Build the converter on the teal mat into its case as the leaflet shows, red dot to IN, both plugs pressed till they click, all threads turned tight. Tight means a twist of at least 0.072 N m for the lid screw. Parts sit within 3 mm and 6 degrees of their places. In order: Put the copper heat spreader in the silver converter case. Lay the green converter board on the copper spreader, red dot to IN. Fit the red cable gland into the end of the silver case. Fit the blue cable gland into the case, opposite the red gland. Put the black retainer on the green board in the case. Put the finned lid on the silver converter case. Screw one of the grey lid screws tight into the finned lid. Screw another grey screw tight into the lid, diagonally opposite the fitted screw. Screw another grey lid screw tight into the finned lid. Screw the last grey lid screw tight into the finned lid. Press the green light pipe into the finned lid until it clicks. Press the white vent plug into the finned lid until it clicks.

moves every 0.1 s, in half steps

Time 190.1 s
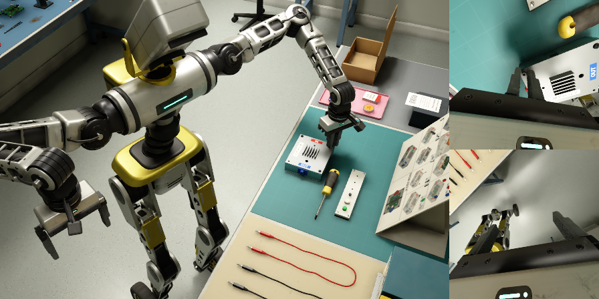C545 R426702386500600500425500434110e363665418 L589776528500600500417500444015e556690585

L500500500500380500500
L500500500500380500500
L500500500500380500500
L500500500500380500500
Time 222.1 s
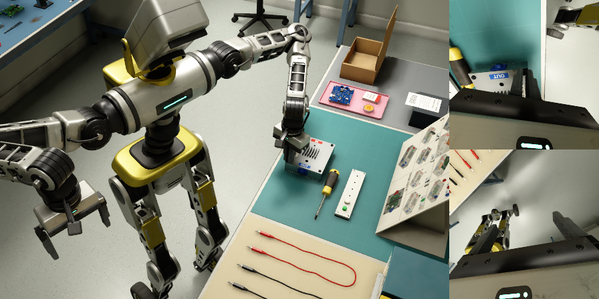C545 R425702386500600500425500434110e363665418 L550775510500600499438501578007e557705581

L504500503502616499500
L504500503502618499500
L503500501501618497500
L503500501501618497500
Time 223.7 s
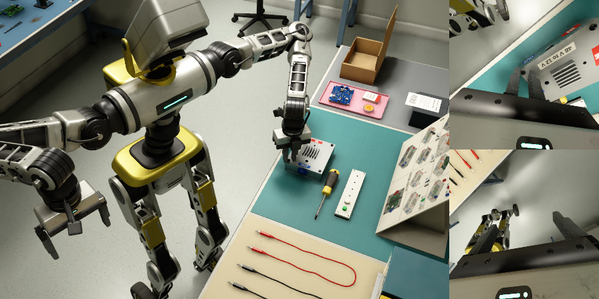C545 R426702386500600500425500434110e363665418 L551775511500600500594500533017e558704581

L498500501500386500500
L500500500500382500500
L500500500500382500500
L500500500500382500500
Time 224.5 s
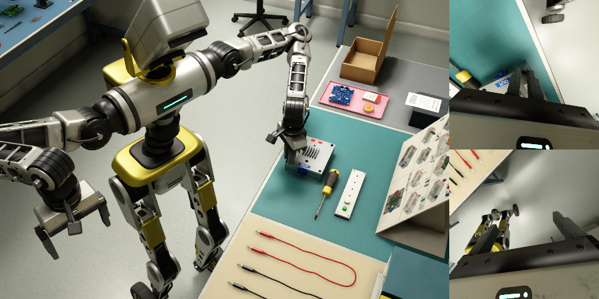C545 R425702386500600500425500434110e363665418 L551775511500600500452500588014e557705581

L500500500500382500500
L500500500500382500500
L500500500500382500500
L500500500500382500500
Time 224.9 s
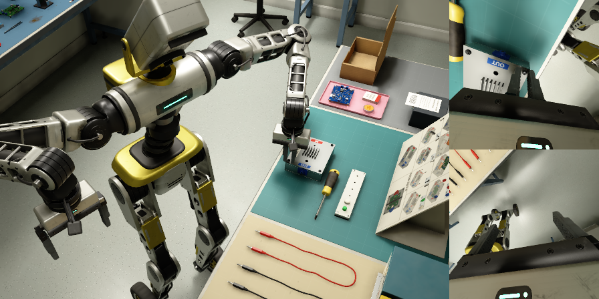C545 R425702386500600500425500434110e363665418 L551775511500600500405500530014e557707581

L500500500498382501500e494510505
L500500500498382501500
L498500501500382500500
L500500500500382500500
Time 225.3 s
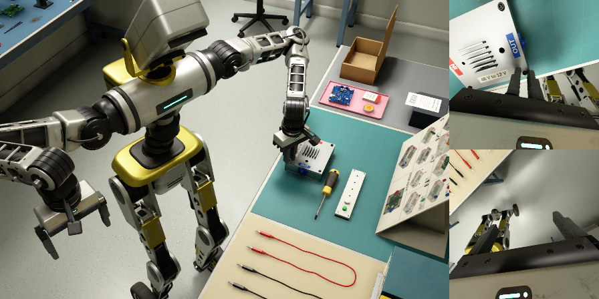C545 R425702386500600500425500434110e363665418 L551775511500600500423500436014e556709582

L500500500500382500500
L500500500500382500500
L500500500500384500500
L500500500500384500500
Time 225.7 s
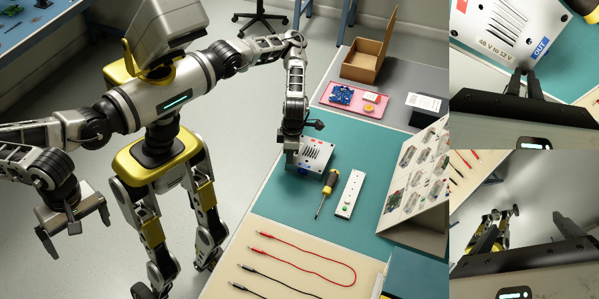C545 R426702386500600500425500434110e363665418 L551775511500600500499500400014e554713583

L500502500500382500500
L500500500500382500500
L500500500500382500500
L500500500499390498500
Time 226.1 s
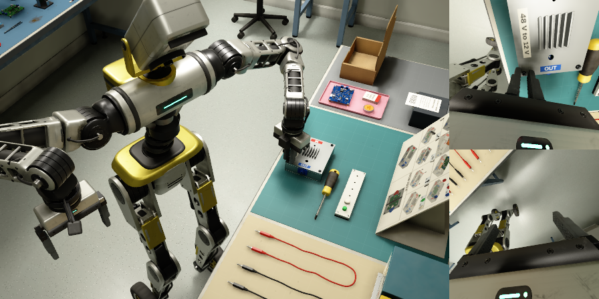C545 R425702386500600500425500434110e363665418 L551775511500600500577500436014e551720583

L500500500499432498500
L500500500500476500500
hold
L500500500500500500500
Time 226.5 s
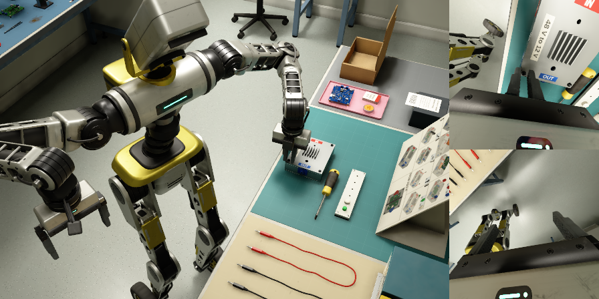C545 R425702386500600500425500434110e363665418 L551775511500600500592500462014e549723583

L500500500500500500485
L500500500500502500500
L500500500500510500500
L500500500500550500500
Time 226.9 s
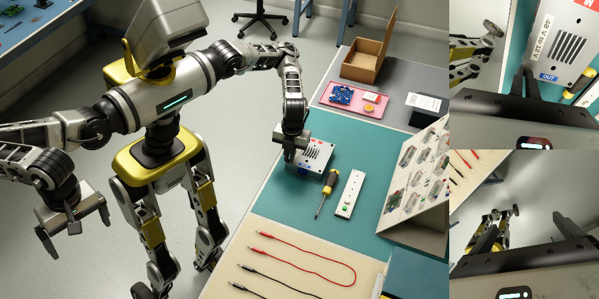C545 R425702386500600500425500434110e363665418 L551775511500600500591500459007e549723583

L500500500500594500500
L500500500500614500500
L500500500500616500500
L500500500500616500500
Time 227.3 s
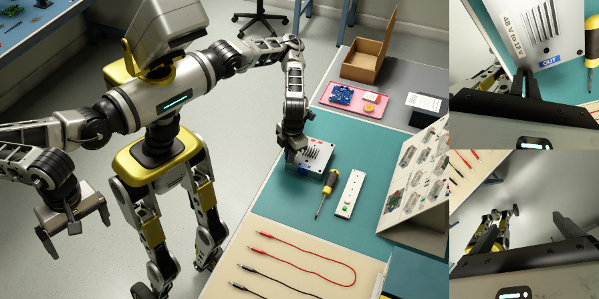C545 R426702386500600500425500434110e363665418 L551775511500600500537500407007e553715583

L500500500502618499500
L498500501502618499500
L498500501500618500500
L499500503500618500500
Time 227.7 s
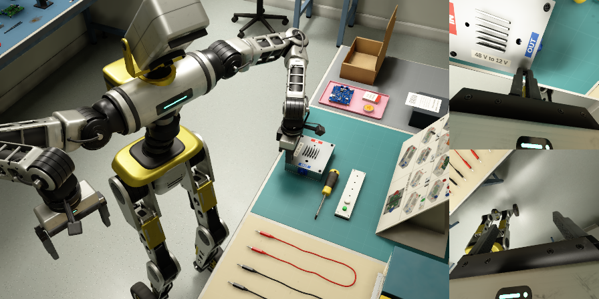C545 R426702386500600500425500434110e363665418 L551775510500600499453500412007e555710582

L499500503502618499500
L499500503502618499500
L499500503502618499500
L501500502502616499500
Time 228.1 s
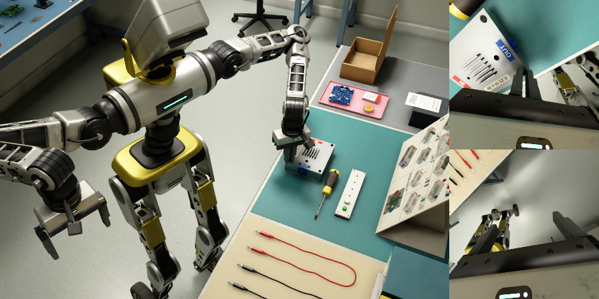C545 R426702386500600500425500434110e363665418 L551775510500600499405500470007e556707582

L502500504502616499500
L502500504502618499500
L502500504502618499500
L504500503501618497500
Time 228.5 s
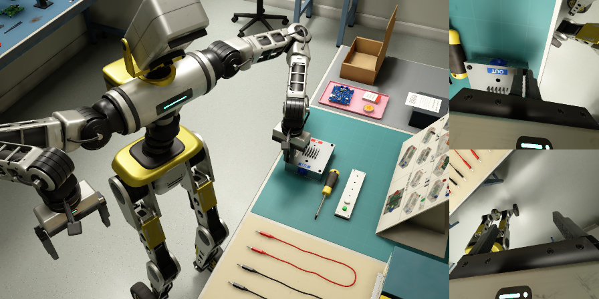C545 R425702386500600500425500434110e363665418 L550775511499600499422500563007e557705581

L504500503501618497500
L504500503501618497500
L503500501501616497500
L503500501501616497500
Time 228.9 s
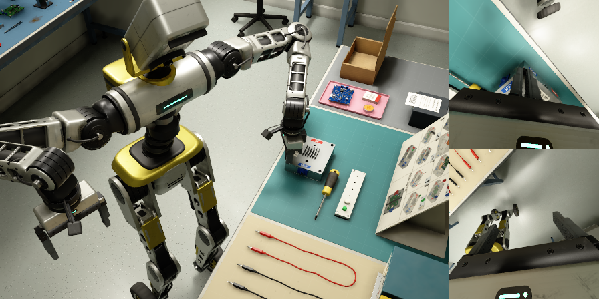C545 R425702386500600500425500434110e363665418 L550775511500600500498500600007e557705581

L503500501501618497500
L504500500502618499500
L504500500500618500500
L504500498500618500500
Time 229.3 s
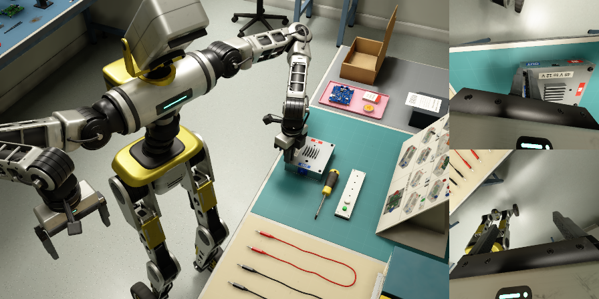C545 R425702386500600500425500434110e363665418 L550775511500600500576500565007e558704581

L502500499499610498500
L502500499499568498500
L502500499499524498500
L502500499500504500500
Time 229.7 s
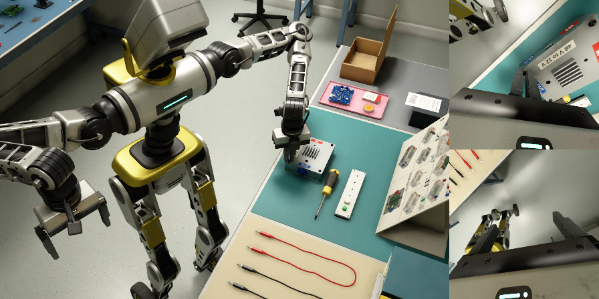C545 R425702386500600500425500434110e363665418 L550775511500600500598500519007e558704581

hold
hold
L502500499499498498510
L502500499499490498508
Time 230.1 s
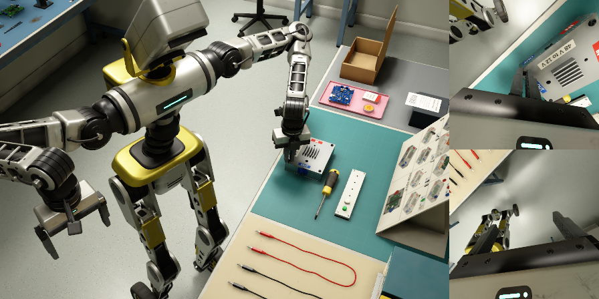C545 R425702386500600500425500434110e363665418 L551775511500600500598500519015e558704581

L500500500500450500500
L500500500500406500500
L500500500500386500500
L500500500498384501500
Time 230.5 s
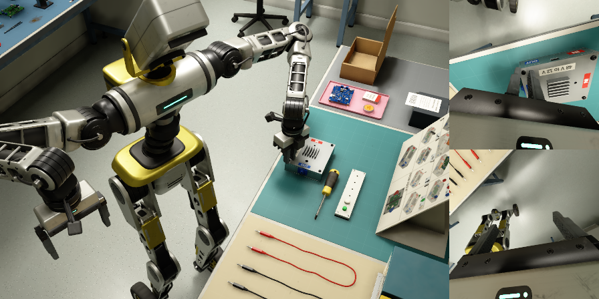C545 R425702386500600500425500434110e363665418 L551775511501600500572499569015e558704581

L500500500498382501500
L500500500500382500500
L500502500500382500500
L500500500500382500500
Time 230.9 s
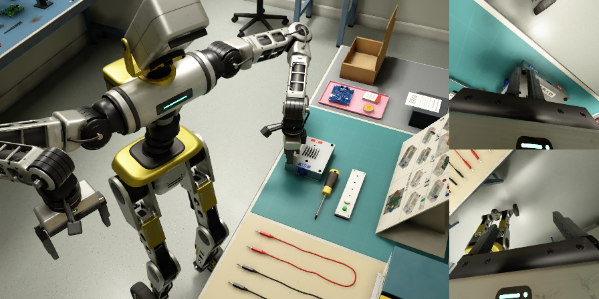C545 R425702386500600500425500434110e363665418 L551775511501600500493500600015e557705581

L499500498498382501500
L497500499498382501500e496508502
L500500500500384500500
L500500500500384500500
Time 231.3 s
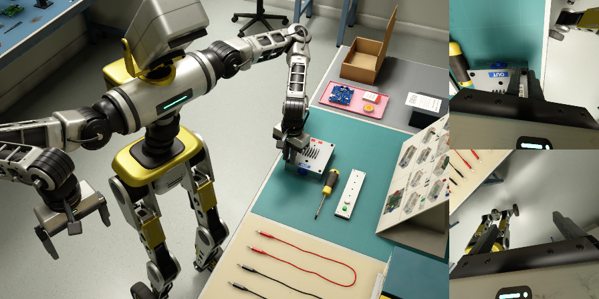C545 R425702386500600500425500434110e363666418 L551775511500600500419501559015e557706581

L500500500500382500500
L498500501498382501500
L500500500498382501500
L500500500500382500500
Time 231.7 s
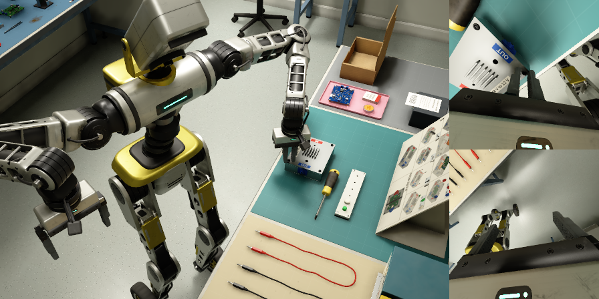C545 R425702386500600500425500434110e363665418 L551775511501600499403500475015e556707582

L500500500500382500500
L500500500500382500500e494516505
L501500502498382501500
L500500500498382501500
